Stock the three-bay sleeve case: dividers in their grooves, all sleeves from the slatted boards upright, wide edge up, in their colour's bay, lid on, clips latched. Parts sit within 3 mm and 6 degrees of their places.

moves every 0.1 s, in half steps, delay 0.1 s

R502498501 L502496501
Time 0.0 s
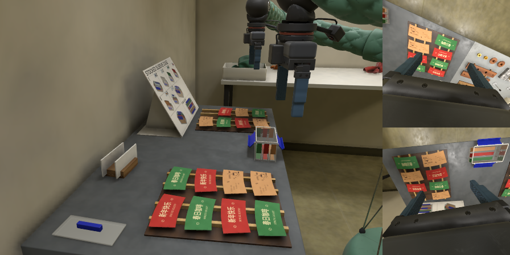C521 R561549546500600500497500400110e625512654 L549546398500600500497500400110e655508331

B501502499
B504508497
B507517494
R500498498 B511526492
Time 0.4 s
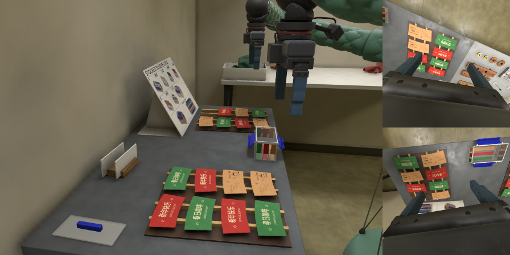C521 R560549545500600500496500400110e624512651 L546545397500600500496500400110e652508328

B515533489
B518540486
B521548484
B523553483
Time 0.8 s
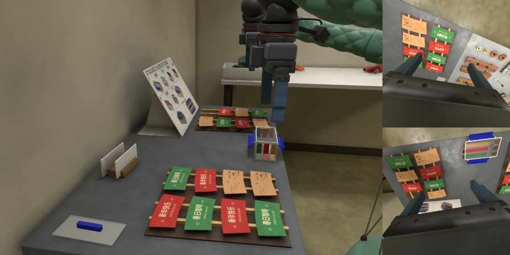C521 R554549537500600500493500400110e623512643 L536546389500600500493500400110e642508320

B526557481
B527558480
B527559480
B527560480
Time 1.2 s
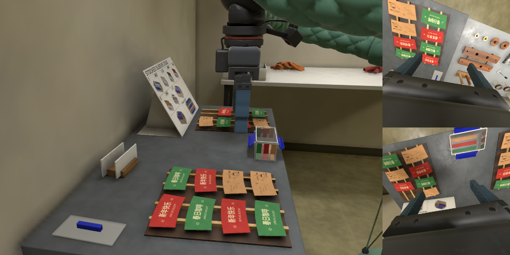C521 R543549523500600500487500401110e618512623 L516546376500600500487500401110e615508299

B526557481
B525555482
B522551483
B520546485
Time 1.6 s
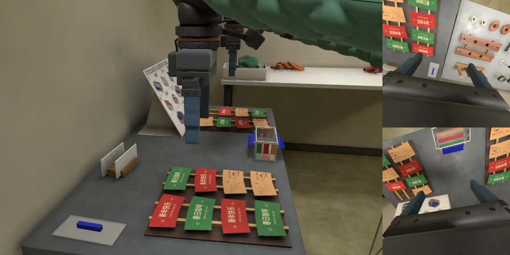C521 R534549512500600500482500402110e615512611 L500546367500600500482500402110e598508287

B518539487
B515532489
B511525491
B507516495
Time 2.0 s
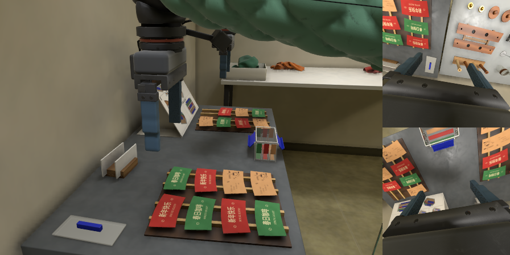C521 R527549504500600500478500402110e611512598 L487546360500600500478500402110e579508274

hold
hold
hold
hold
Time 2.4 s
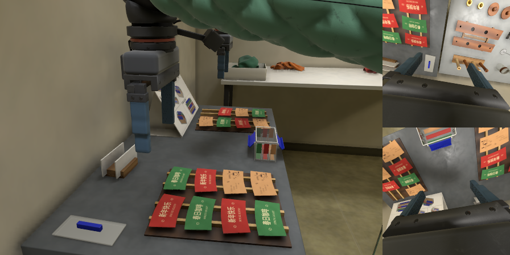C521 R527549503500600500478500402110e610512596 L486545360500600500478500402110e578508273

hold
hold
hold
hold
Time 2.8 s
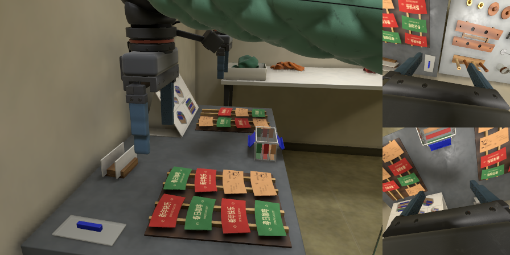C521 R526549502500600500478500402110e609512596 L486546359500600500478500402110e578508273

hold
R514510523500510500460 L495506522500508500460
R526524545500520500460 L486518543500518500460
R538536569500530500460 L478526568500530500460
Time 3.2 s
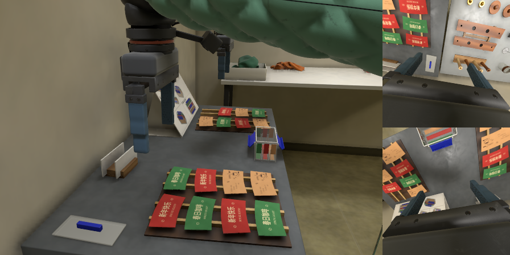C521 R528550506500600501473501404106e611513597 L485547362500600500474500403110e577508274

R546542581500536500474 L475530579500536500460
R549544587500538500500e571528552 L474534583500538500460e436498566
R550544584500538500500e572526548 L472534584500536502460e439498567
R550542584500540500500e575528545 L471532582500536502474e437504570
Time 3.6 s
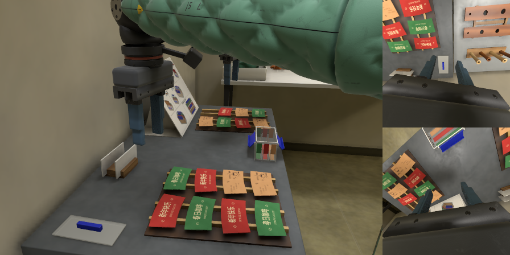C521 R538561524500600500447500415069e629519610 L479555380501600500449500414029e565507286

R551546586500540500500e577532542 L472536584500538502500e436510574
R549546585500538500500e576530538 L471534582500538500500e442512573
R548546583500538500500e577530534 L472534584500538500500e441514577
R549544585500540500500e578530532 L472536584500538500500e444516578
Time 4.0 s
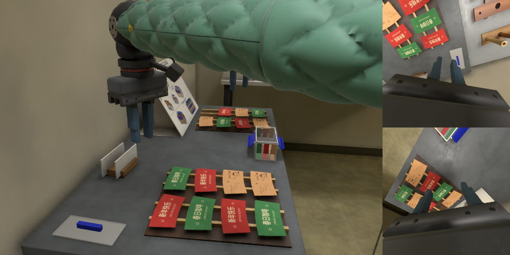C521 R548571542500600500425500434069e648525619 L473563398501600500427500432022e554509300

R548544583500538500500e577528526 L471534582500536502500e448518577
R549544585500538500500e578526523 L471534580500536502500e449520581
R550544584500540500500 L471534582500538502500e450522585
R550542582500540500500 L471536580500538502500e452524587
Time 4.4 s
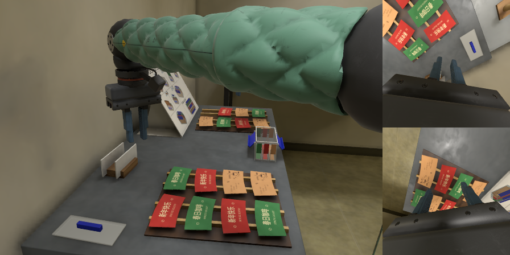C521 R559581559500600499409500458069e668530624 L467571415500600499411500454022e545512315

R548542581502538500500 L471536580500536500500e456526588
R548544583502538500500 L471536580500538500500e457530591
R546544581500538500500 L470534578502538501500e461530590
R548544583500540500500 L471536580502538501500e463530596
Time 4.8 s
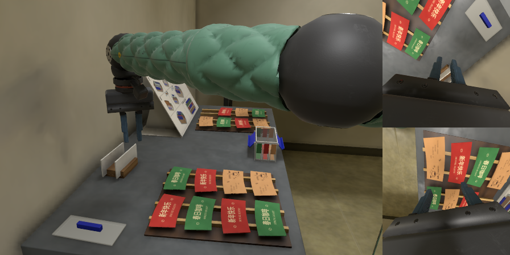C521 R567589574500600500402500481069e681533626 L461578430501600499403500476022e539515327

R550544582500540500500 L471534582500536502500e468528599
R548542583502538500500 L471534582500536502500
R547542577502536500500 L470534578500538502500
R536538559500528502500 L470534578500538500500
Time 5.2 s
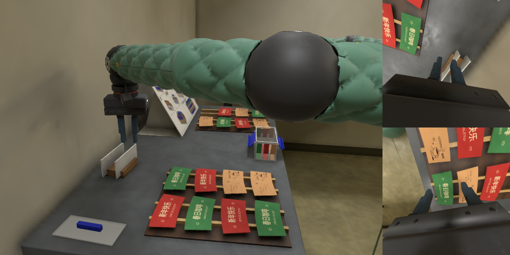C521 R579601594501600500401501512069e701538626 L454586450500600500400500507022e533521349

R524534537500518502500 L472536575500536500500
R510522514500508500500 L481536556500526502500e487530586
R502508501 L490534532500516502500
L495520512
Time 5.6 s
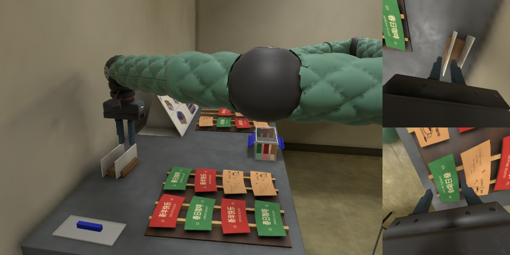C521 R581606599500600499402500520069e705539626 L450595462500600499404500526022e530526364

R503496497 L500508502
L503500497
hold
L501498498
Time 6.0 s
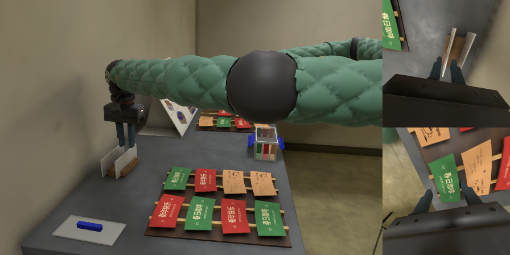C521 R582606599500600499402500520069e706539626 L450596463500600500404500527022e530527365

hold
hold
hold
R501494496
R501492496 L503494495
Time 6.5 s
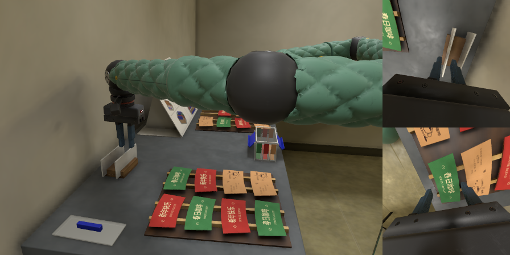C521 R582606599500600499402500520069e705539626 L450596463500600500404500527022e530527365

R501492496 L502494493
L503494495
hold
hold
R499514496 L498516499
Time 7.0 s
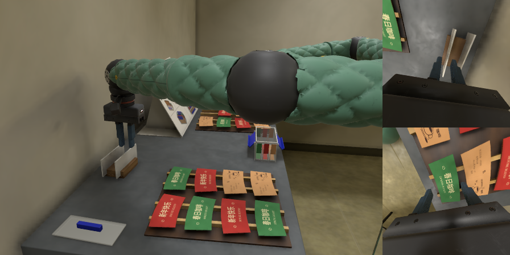C521 R582606599500600499402500520069e705539626 L450596462500600500404500527022e530527364

R497530497502500500500 L496532499
R497538497 L496540499502500500500
R498530499 L498530499
R501516498 L501516496
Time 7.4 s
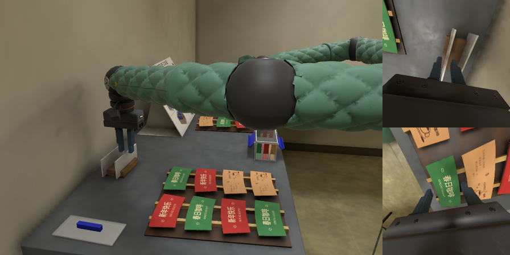C521 R581612598501600500402501520069e703539626 L449602463500600500404500527022e530532365

L503502497
hold
hold
R500496498500500500481 L501498498500500500478
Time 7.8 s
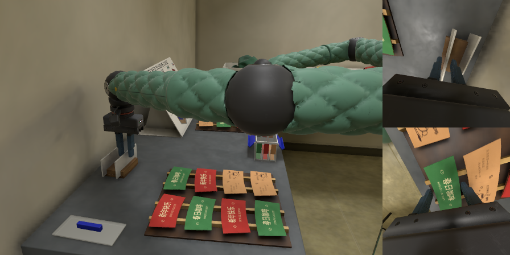C521 R581614598500600500402500520069e703539626 L449604463500600500404500527022e530532365

hold
hold
hold
hold
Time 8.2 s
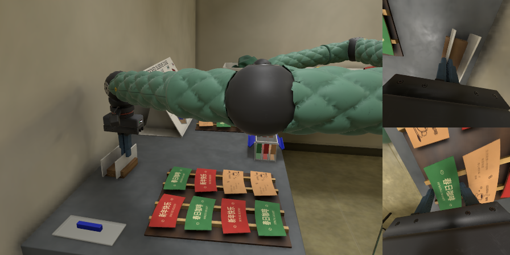C521 R581614598500600500402500520062e703539626 L449604462500600500404500527003e530532365

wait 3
R497486495
R489466488
R466460474 L501484498
R436470452e410490503 L501460498e499486521
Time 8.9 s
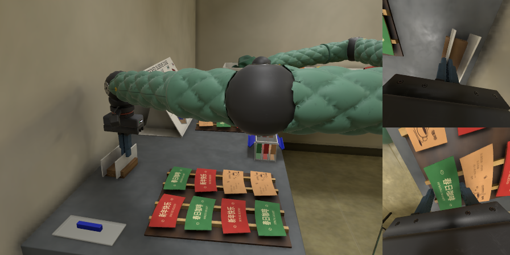C521 R577609596500600500402500520062e700539626 L449603462500600500404500527003e530532365

R416484437500498500500 L519448503e499476513
R410486432500496502500 L553454515e501476498
R413488434 L585468524e503482487
R413486434500498502500 L600472528500498500500
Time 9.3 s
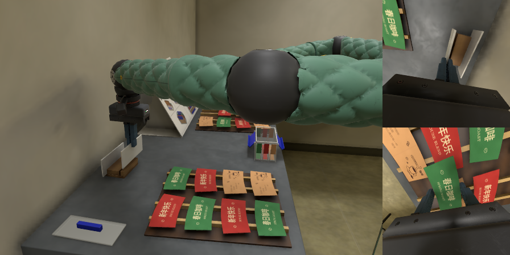C521 R559607583500600500402500519062e678537626 L458595465500600500404500527003e531525361

R413486434500498500500 L607478530
R410486432500496500500e380494473 L611482531500498498500
R423494443e396496473 L609486530500498498500
R446504458e422500477 L609486532501498498500
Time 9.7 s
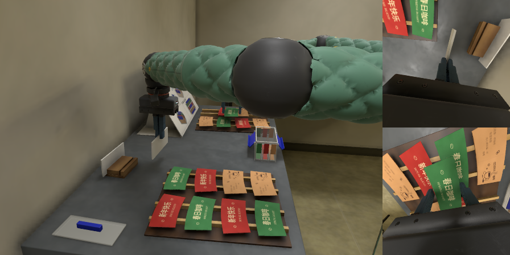C521 R541605571501600500401501517062e656536622 L480591472500600500403500525003e532521356

R474512478 L610484534502498500500
R492508492 L612482533e499492513
L609482532500498498500e499488519
R501498498 L609484532500496498500e498492523
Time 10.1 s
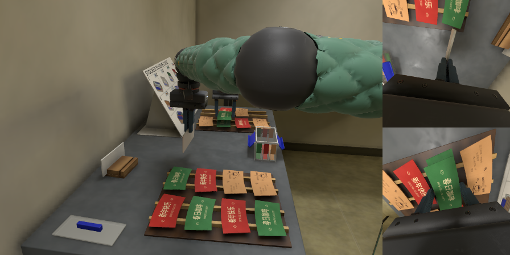C521 R537607568500600500401500517062e651536621 L503588478499600500403499524003e532517355

L609486532e498494523
L607484530e497494530
L609484532500498498500e498490532
L607484530e497492538
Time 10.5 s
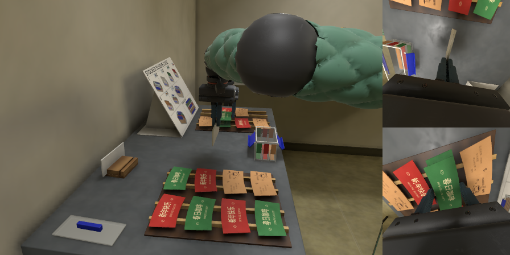C521 R537607568500600500401500517062e651536620 L523586484500600500403500522003e532514358

L607484530500498500500e497492538
L607484532502498500500e497494546
L609484532e498492550
L609484532500498498500e497494554
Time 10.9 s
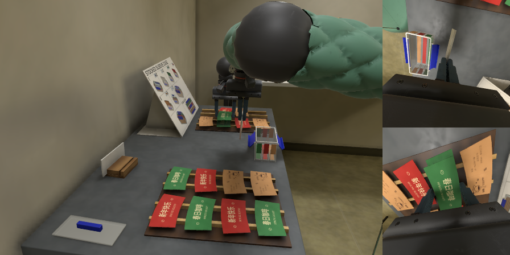C521 R537607568500600500401500517062e651536620 L548583491500600500402499521003e533509367

L591492526e498496550
L562508517
L533516506
L513512501
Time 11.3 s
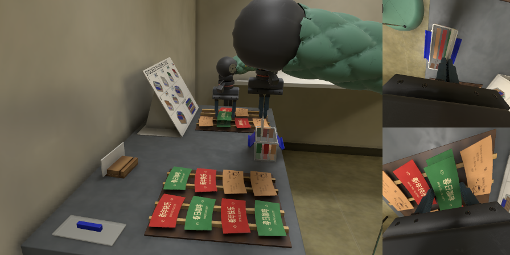C521 R537607568500600500401500517062e651536620 L562584495500600500402500520003e533508374

L503504497
L501500498
hold
hold
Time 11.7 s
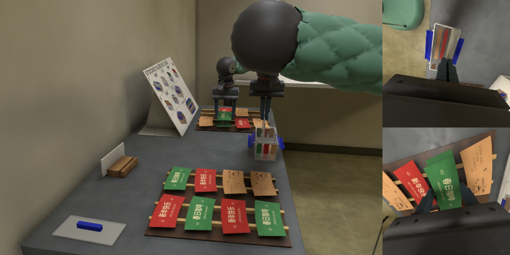C521 R537607568500600500401500517062e651536620 L562585495500600500402500520003e533509374

hold
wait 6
R498504490500498500500 L501504498
R496514485 L502512500
R496520485 L502518500
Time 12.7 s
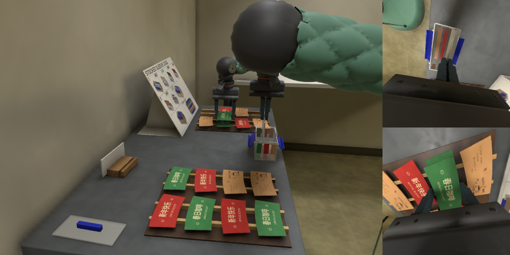C521 R536608567500600500401500516062e650537620 L562586495500600500402500520003e532510375

R499518490 L501522498
R500508494 L501526498
R501500498500500500510 L501528498
R501496498500500500507 L503526497
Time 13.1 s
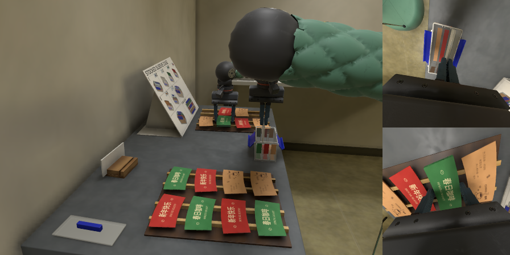C521 R536612566500600500401500516062e649538620 L562591495500600500402500520003e532513375

L501526498
L502534500e496520509
L501542498
R501502498 L501540498
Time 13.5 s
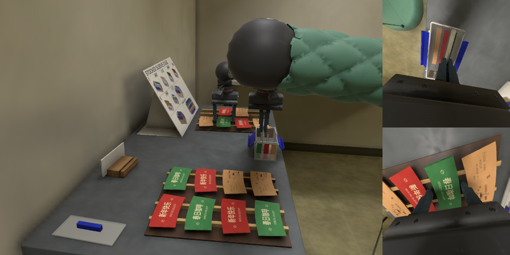C521 R536612566500600500401500516069e649538620 L562599495500600500402500520003e531517376

R501506498 L501530498
R501506498
L502502500
L502496500
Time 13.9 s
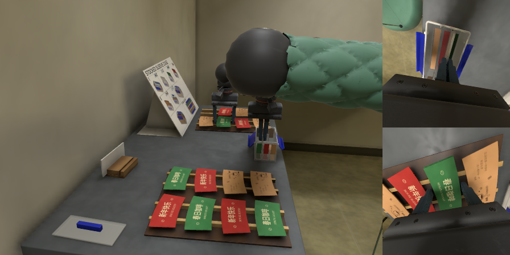C521 R536614566500600500401500516069e649539620 L562605495500600500402500520003e531520377

R502496500500500502481
hold
hold
hold
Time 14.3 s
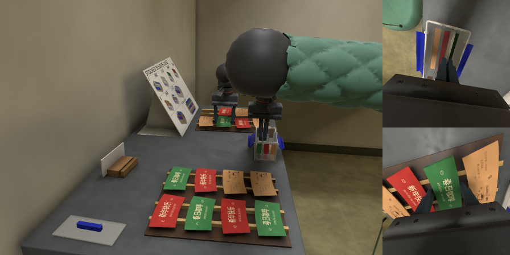C521 R536614566500600500401500516062e649539620 L562605495500600500402500520003e531520377

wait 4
L502498500
hold
hold
hold
L501496498500498500510
L501496498500498500509
hold
